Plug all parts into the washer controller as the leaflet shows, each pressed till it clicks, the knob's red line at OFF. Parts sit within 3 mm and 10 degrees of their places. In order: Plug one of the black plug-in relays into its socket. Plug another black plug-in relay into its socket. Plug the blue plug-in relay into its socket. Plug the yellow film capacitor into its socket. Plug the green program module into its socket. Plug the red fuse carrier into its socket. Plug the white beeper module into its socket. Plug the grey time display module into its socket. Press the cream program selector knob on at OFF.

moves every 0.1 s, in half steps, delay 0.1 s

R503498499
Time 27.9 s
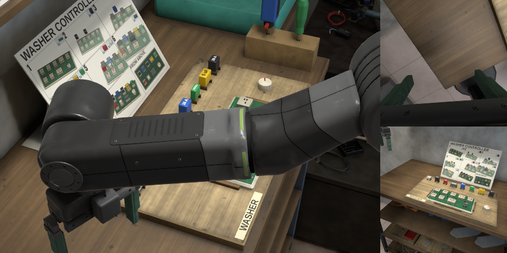C541 R468674380500600500574500567110e554588359

B502497500
B506489500
B511479500
B517468500
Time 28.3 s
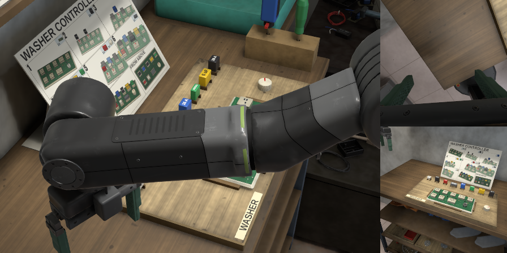C541 R470674384500600500574500567110e556588364

B522459500
R502500504 B526452501
B528448501
B530444500
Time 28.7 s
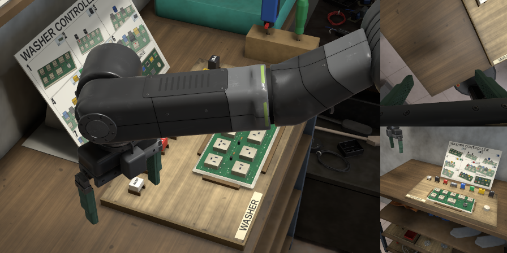C541 R477674406500600500574500568110e564588385

B530443500
B530444501
B529447501
B526452500
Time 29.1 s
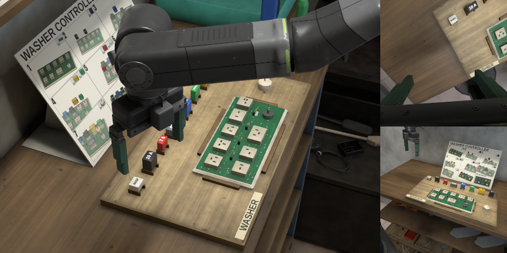C541 R485674429500600500574500568110e571588405

B522459500
B517468500
B512477500
B506488500
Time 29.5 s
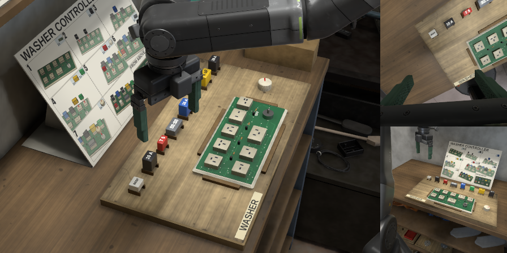C541 R492674447500600500574500568110e577588424

hold
hold
hold
hold
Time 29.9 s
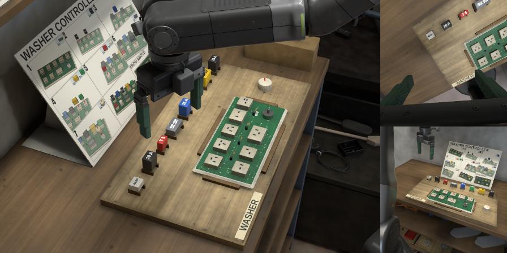C541 R492674448500600500574500568110e579588427

hold
hold
hold
R495516513500514500460
R487534527500532500460
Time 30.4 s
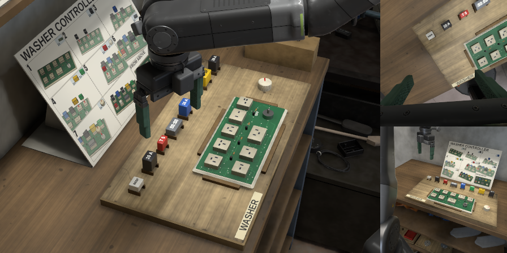C541 R492674448500600500574500567110e577588428

R478552543500548500460
R474562549500558500500
R472570553500562500460
R469570554501564503464
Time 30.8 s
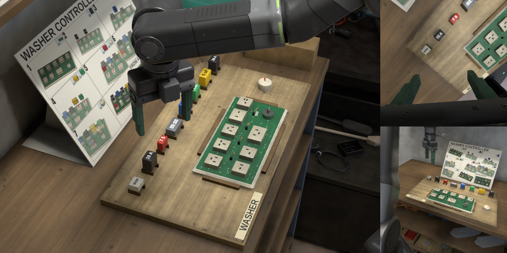C541 R487684456501600500592499540074e570593431

R474574549501564503500
R478574543502562501500
R485572530502558501500
R492566518501552503500
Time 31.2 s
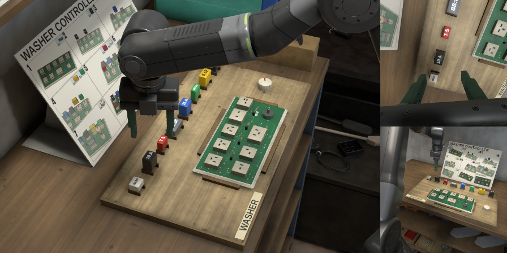C541 R481701467501600500600499493051e559602437

R498550508501536503500
R501532503500520500500
R502514501500510500500
hold
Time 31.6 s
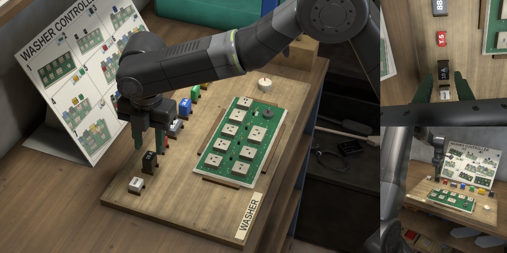C541 R479713469500600500593500464038e553607439

hold
R503498499
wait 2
R504498500
R505496499
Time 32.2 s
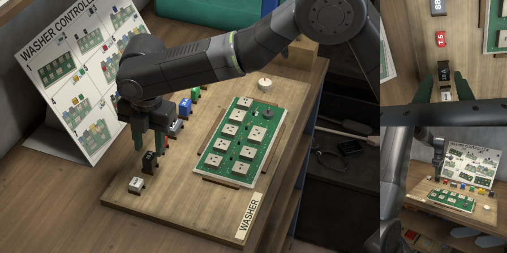C541 R479713469500600500593500463038e553607439

hold
hold
hold
R502520501
R500538500
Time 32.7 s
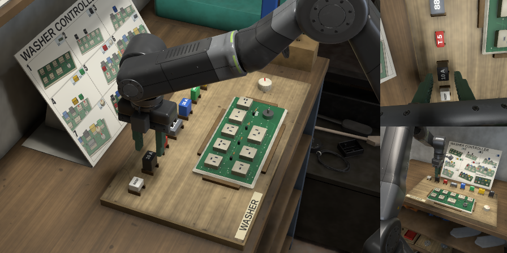C541 R480713469500600500593500463038e553607439

R501538498
R503522499
R504510500
hold
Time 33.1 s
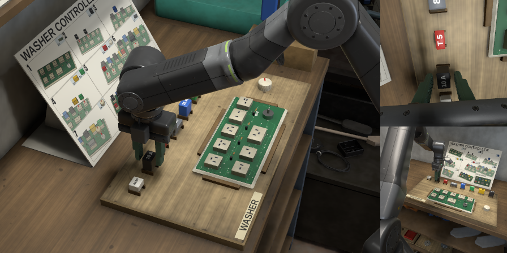C541 R479720469500600500593500463038e550610439

hold
R503498499500500500462
hold
hold
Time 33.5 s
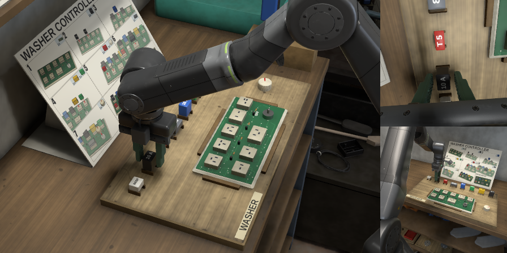C541 R479721469500600500593500463037e550610439

hold
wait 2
R503494499
R503476499
R506454501
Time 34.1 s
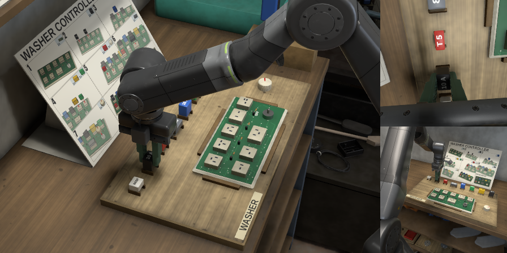C541 R479721469500600500593500463021e550610439

R524436502
R545432503
R571454502
R589478503
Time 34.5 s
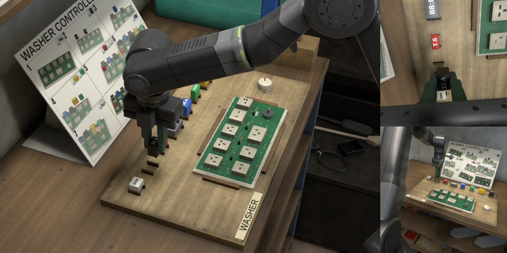C541 R484709469500600500593500464021e558603439

R596492505
R595498504
R586506503500502500500
R571514504
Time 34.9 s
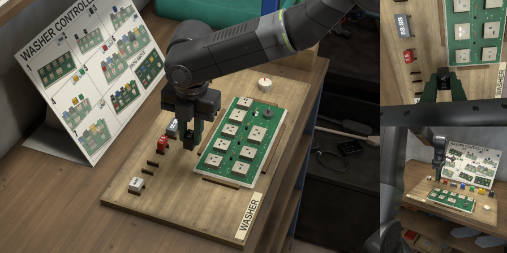C541 R503706470500600500593500464021e571593438

R545520503
R521522500
R507514500
R504504500
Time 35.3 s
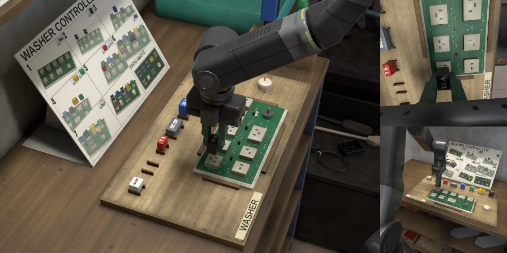C541 R514710471500600500593500463021e575590438

hold
hold
R501508498
R501516498
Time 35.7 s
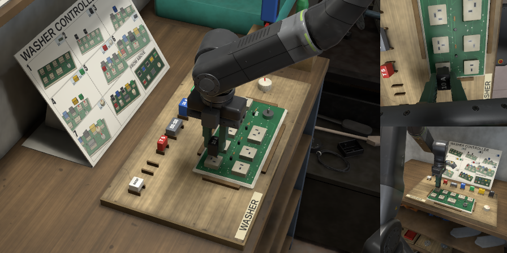C541 R514712471500600500593500463021e575591439

R502518501
R502514501
R503512499
R503514499
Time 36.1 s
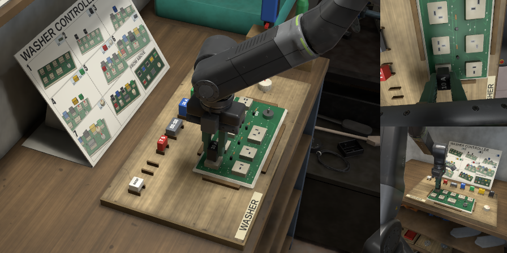C541 R514715471500600500593500463021e573592439

R503520499
R503524499
R503522499
hold
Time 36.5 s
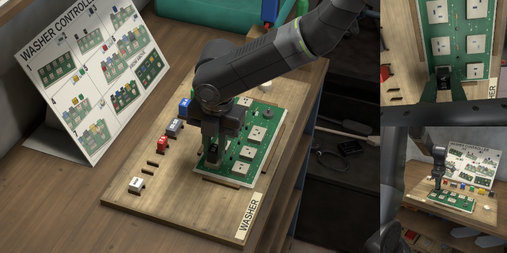C541 R514717471500600500593501463021e572593439

hold
R503506499
R503500499500500500514
R503498499
hold
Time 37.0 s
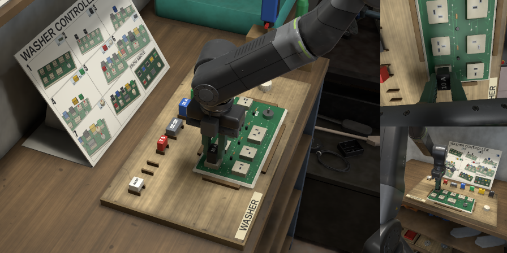C541 R514717471500600500593500463021e572593439

hold
hold
hold
R502494501
R503474506
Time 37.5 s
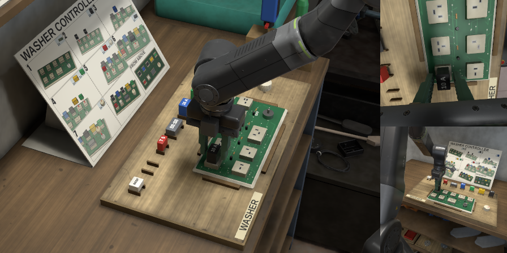C541 R514717471500600500593500463035e572593439

R503454518
R506456550
R504468581500500500503
R505484600
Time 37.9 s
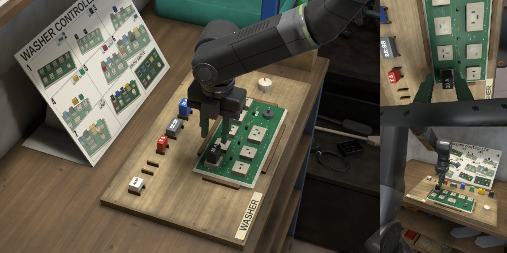C541 R514708481500600500593500463035e575591443

R504494604
R504498604
R504500604
R507500603
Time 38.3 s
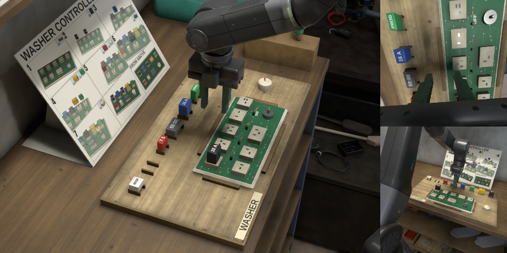C541 R514707501500600500593500463038e573594452

R505498602
R504498604
R504500604
R505500602
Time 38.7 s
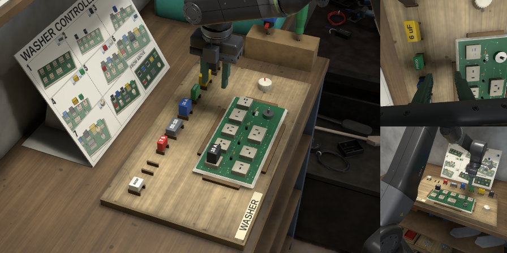C541 R515708524500600500593500463038e571601464

R505498602
R505498602
R505500600
R503508590
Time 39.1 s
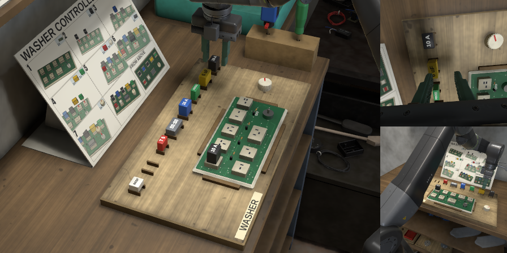C541 R516708549500600500593500463038e567613481

R503518575
R502526548
R501526522
R501516505
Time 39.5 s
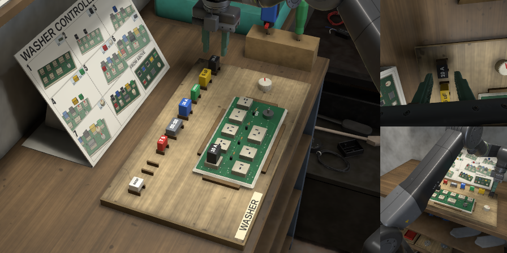C541 R516712561500600500593500463038e566622488

hold
hold
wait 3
R499498497
hold
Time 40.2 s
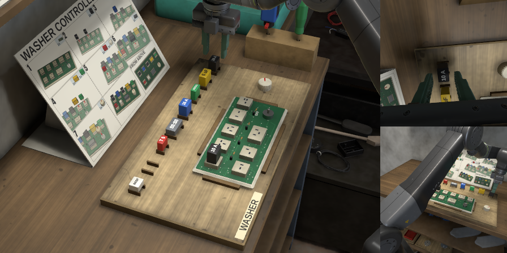C541 R516714561500600500593500463038e565623489

hold
hold
R501518498
R501536498
R501534498
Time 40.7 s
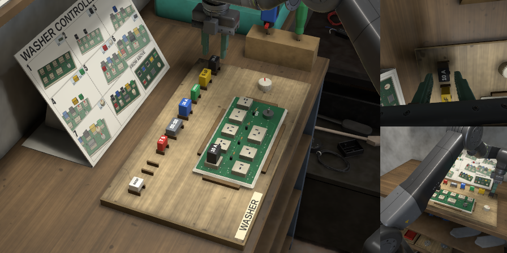C541 R516716561500600500593500463038e564624489

R501520498
hold
hold
R501498498
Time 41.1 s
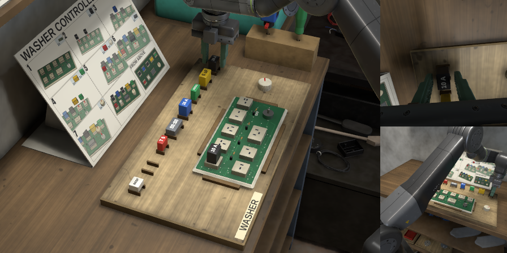C541 R516721561500600500593500463038e564625490

R501500498500500500462
hold
hold
hold
hold
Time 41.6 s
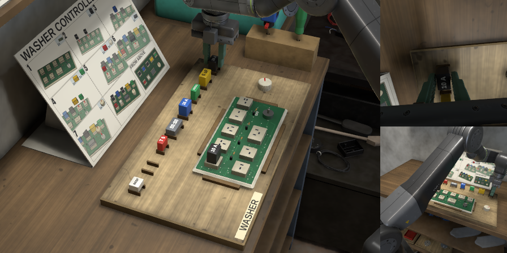C541 R516721561500600500593500463021e564626490

hold
R501482498
R501458498
R505440480
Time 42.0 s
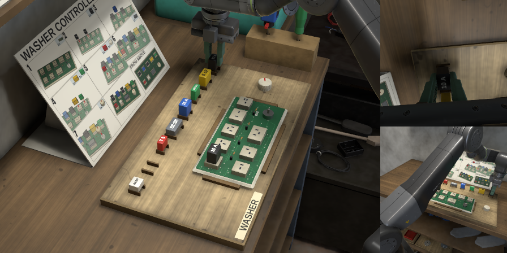C541 R516718561500600500593500463021e564625489

R508436449
R511450421
R512474403
R513494394
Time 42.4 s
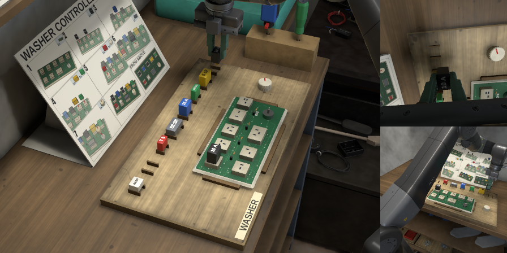C541 R518707549500600500593500463021e568614481

R511498393
R513498394
R515498393
R515498393
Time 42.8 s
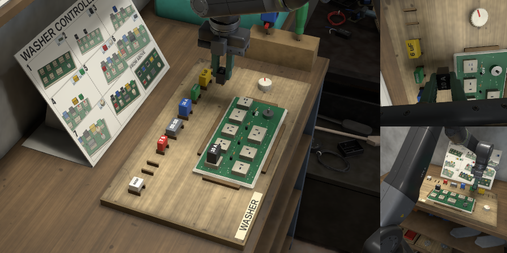C541 R520707526500600500593500463021e572601467

R513498394
R511502400
R511508409
R511516430
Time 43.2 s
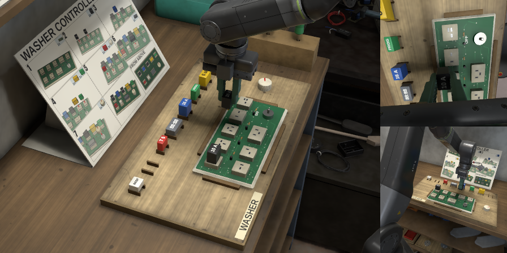C541 R523708503500600501593500463021e577593455

R507524460
R505520484
R503510495
hold
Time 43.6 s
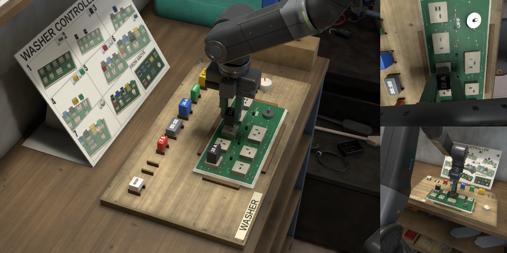C541 R524712496500600500593500463021e577592451

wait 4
R504498500
hold
hold
hold
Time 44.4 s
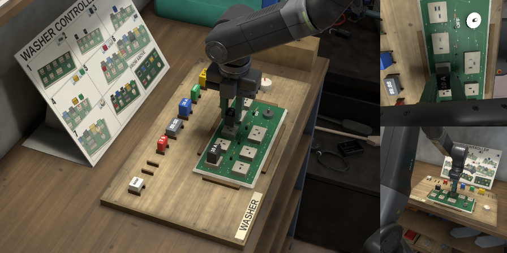C541 R524712496500600500593500463021e577592451

R500504500
R500510500
R503514499
R503512499
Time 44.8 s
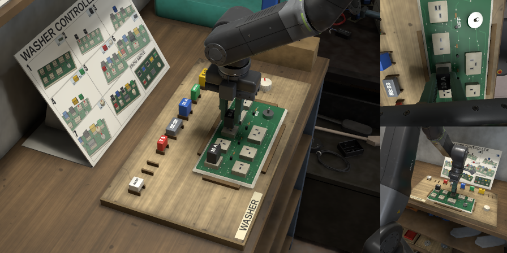C541 R524714496500600500593500463021e576593451

R503512499
R503516499
R503520499
R503524499
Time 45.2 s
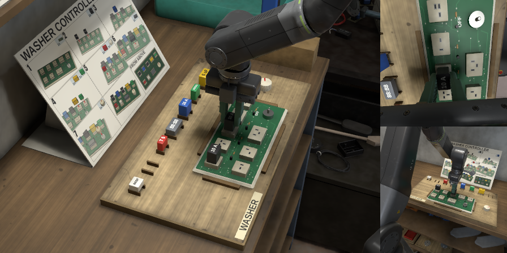C541 R524716496500600500593500463021e575593452

hold
hold
R503506499
R503500499500500500514
R503498499
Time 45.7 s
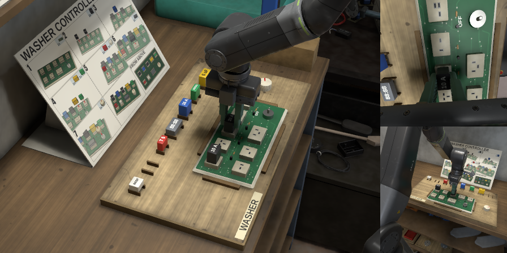C541 R524717496500600500593500463021e574594452

hold
hold
hold
hold
